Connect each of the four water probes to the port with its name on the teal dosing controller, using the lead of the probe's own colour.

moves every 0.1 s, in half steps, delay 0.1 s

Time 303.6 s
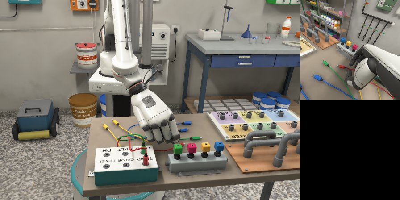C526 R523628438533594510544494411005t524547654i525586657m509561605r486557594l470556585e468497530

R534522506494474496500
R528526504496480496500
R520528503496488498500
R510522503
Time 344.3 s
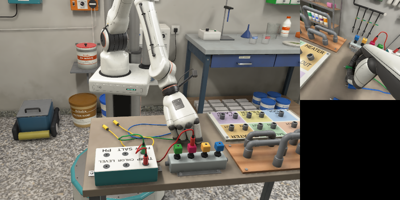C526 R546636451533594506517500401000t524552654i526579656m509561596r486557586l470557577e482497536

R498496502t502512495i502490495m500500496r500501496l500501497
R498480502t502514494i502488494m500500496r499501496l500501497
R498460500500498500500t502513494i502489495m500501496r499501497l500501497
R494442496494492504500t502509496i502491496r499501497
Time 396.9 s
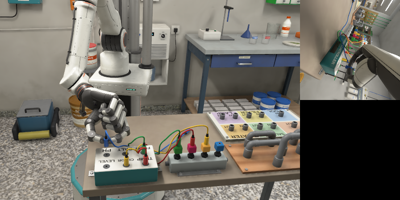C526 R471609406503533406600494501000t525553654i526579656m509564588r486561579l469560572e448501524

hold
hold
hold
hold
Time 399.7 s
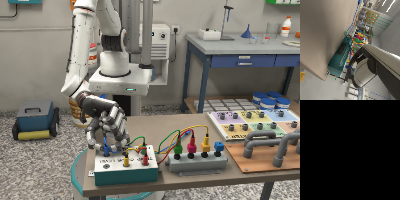C526 R471616405502531405600495501000t525554654i529580656m509564589r485561579l469560572e447505520

R498506504
hold
hold
R500508504500500502500
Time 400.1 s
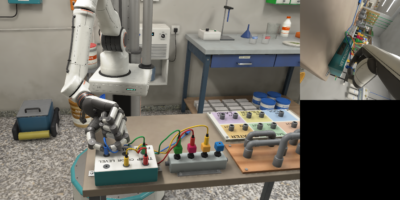C526 R471616405502532405600495501000t524554654i526579656m509564589r485561579l469560572e447505519

R500512504
R498516504500502500500
R498518502500500498500
R498520502500500496500
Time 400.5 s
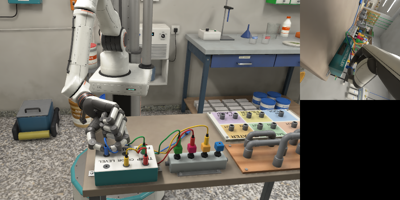C526 R471617405502531405600496500000t523554654i526580656m509564589r485561579l469560572e447506518

R496520502
hold
hold
R498508502
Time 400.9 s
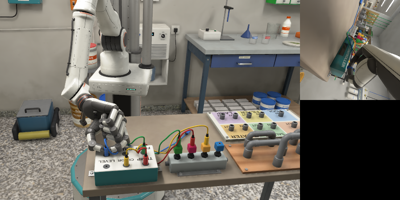C526 R471618405502530405600494501000t523554654i526580656m509564589r485561579l469560572e446507518

R500502504500500502500
R500494504498500504500
R500488504498500506500
hold
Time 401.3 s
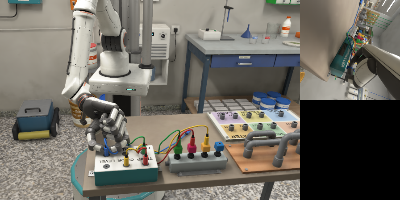C526 R471617406502530405600496501000t524554654i526579656m509564589r485561579l469560572e447506519

hold
R498490502
hold
hold
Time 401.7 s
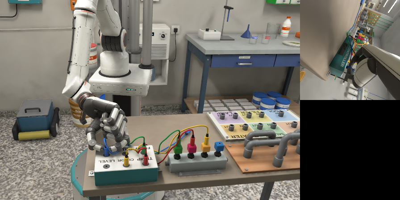C526 R471617406501530405600497501000t525553654i526579656m509564589r485561579l469560572e447506519

R500496502t500512494i502488493m500499503r500499502l501499502
R500500502t499502498i500499498m500499508r500498505l502497508
Rt499494500i499506500m500498514r501497511l501498508
Rt499493500i499508500r500498507l501498509
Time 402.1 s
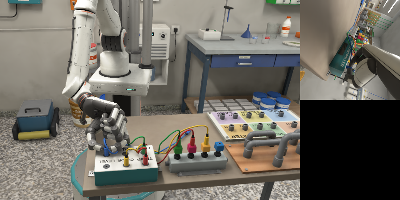C526 R471617405501529404600497501000t525552654i526580656m509562595r485559584l469557577e447506519

Rt499494501i499507501m500500507
Ri500502500m500501503r500500503l501499504
Rt500500501
Rt500501500r500500503
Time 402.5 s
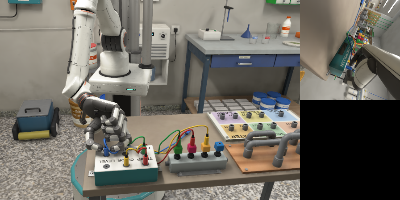C526 R471617405501530405600497501008t524546655i525587657m509562605r486558591l470556584e447506519

R500502504r500499502
Rr500499502
R500500504
hold
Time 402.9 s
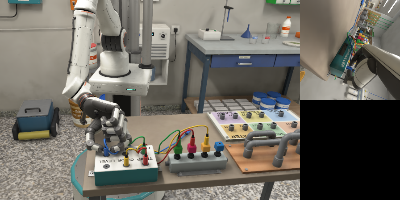C526 R471617406501530405600497501007t524547655i525587657m509562605r486557594l470556585e447506519

hold
hold
R499490522
R499482544
R510472567504502498500
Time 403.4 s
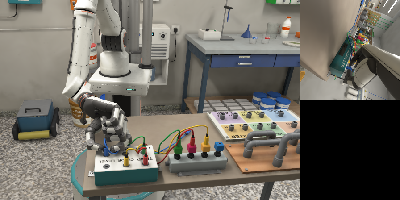C526 R471616409501530405600497501007t524547655i525587657m509562605r486557594l470556585e447503522

R521472573510504497500
R532480558520506495500
R538490534531508492500
R541496521537508490500
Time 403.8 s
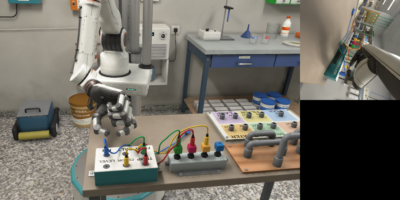C526 R476612422499540408600495497006t524547655i525587656m509562605r486557594l470556585e452494534

R539498518537508490500
R541498517537508490500
R545498515537510490500
R545498515535510490500
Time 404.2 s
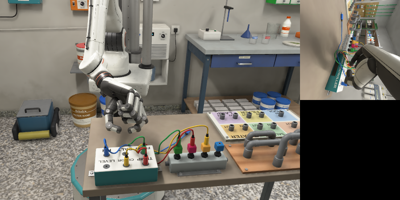C526 R485614426497564423599490487006t524547655i525587656m509562605r486557594l470556585e457491541

R545500517535508488500
R547500517537508488500
R547500517537508490500
R549500517535510490500
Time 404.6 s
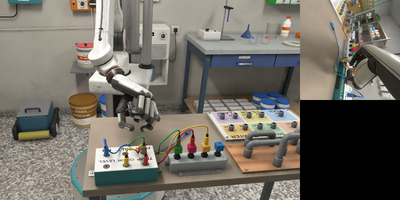C526 R496615430497582443597487477006t524547655i525587656m509562605r486557594l470556585e460490543

R549502519535510488500
R549502521537508488500
R551500521537508488500
R555500523537510490500
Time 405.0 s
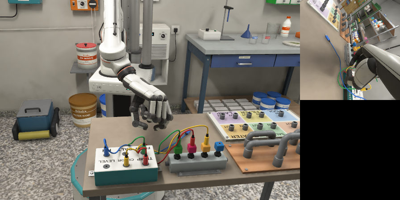C526 R507617435501594467594488467006t524547655i525587656m509562605r486557594l470556585e463491540

R557502524537510490500
R558504526535510488500
R558506526535510488500
R556512528537510488500
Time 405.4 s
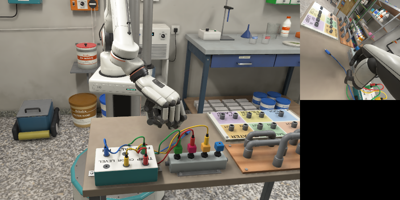C526 R520618441506600493590491457006t524547655i525587656m509562605r486557594l470556585e467494535

R552516529537510488500
R546522531535510490500
R538526530533508490500
R526526526527508492500
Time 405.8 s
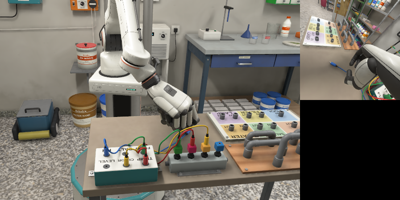C526 R532622448513597519586498450006t524547655i525587656m509562605r486557594l470556585e471500528

R515520519516506493500
R505508512508504495500
hold
R498498502
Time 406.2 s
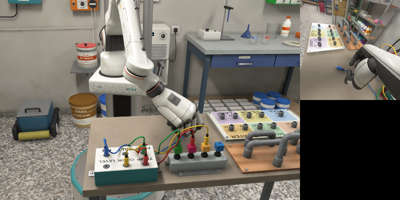C526 R535626452518594529584501446006t524547655i525587656m509562605r486557594l470556585e472502525

hold
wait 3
R496496502
hold
R498496502
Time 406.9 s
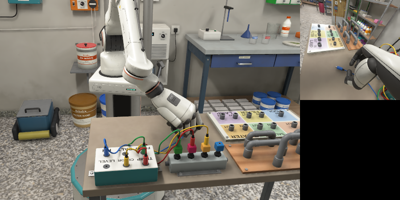C526 R535626452518594529584500446006t524547655i525587656m509562605r486557594l470556585e472502525

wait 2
R505504512
R512512525
R520520535
R522524537
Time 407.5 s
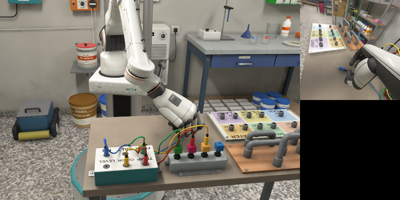C526 R538629456518594529584500446006t524547655i525587656m509562605r486557594l470556585e473501526

R516528529
R507528516
R501522508
R500516504
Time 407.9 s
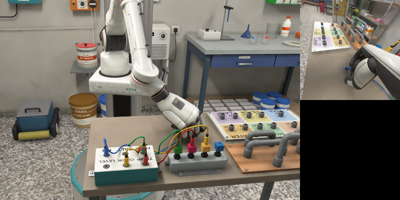C526 R540635460518594529584500446006t524547655i525587656m509562605r486557594l470556585e475503525

R500508502
R498504502
hold
hold
Rt500502500i500497500
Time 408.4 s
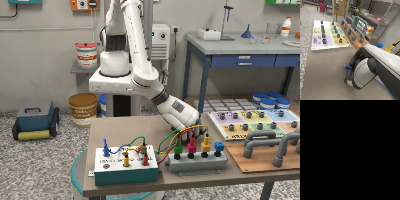C526 R540636460518594529584500446006t524547654i525587656m509562605r486557594l470556585e475503524

Rt500504500i500495500
hold
Rt500503500i501495500
Rt500503500i501495500
Rt500501499i500498499l500500499
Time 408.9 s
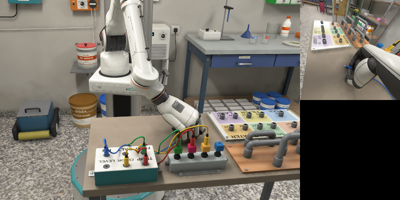C526 R540636460518594529584500446000t525551654i526582657m509562605r486557594l470556585e475503524

Rt501508496i501492495m500500496r500501497l500500497
Rt502514492i503486491r500500496l501500496
Rt501511494i502489494m500500495r500500496l501501496
Rt501508497i501493498m500500495r500500496l501501496
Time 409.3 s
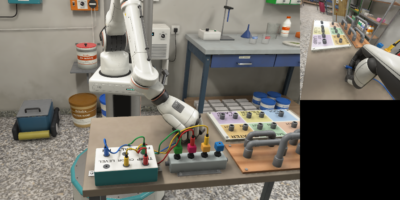C526 R540636460518594529584500446000t525552653i527579655m509562602r486557590l470556582e475503524

Rt501507498i500495499r500500496l501501496
Rt501507497m500500496r500501496
Rt501508496i501493497m500500496r500501496l500501497
R500496502i501494497m500500496r499501496l500501497
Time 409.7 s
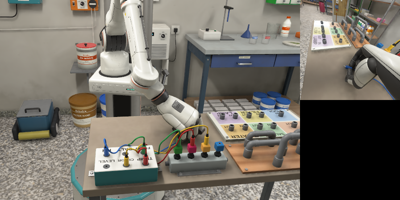C526 R540636460518594529584500446000t524552654i526580656m510562596r486558585l470557577e475503524

R500478502496500500500t501507497m500500496r499501496l500501497
R500458502492500499500m500500496l500501497
R502440496484500501500t501508497i501493497m500501497r500502498l500501498
R507438490476498506500t502509496i502491496r500502498
